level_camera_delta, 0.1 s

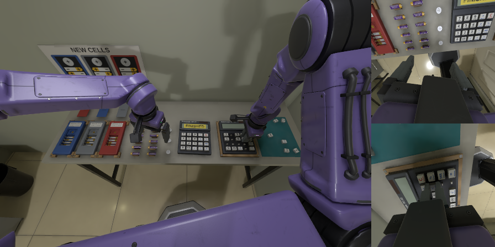R 277 606 332, 0 100 0, -1 0 -100, 15. L -117 467 270, 0 100 0, 95 0 -31, 94. Base. Camera 649, 0 83 56, 100 0 0

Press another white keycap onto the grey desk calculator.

R500500500500500500510 L500500500
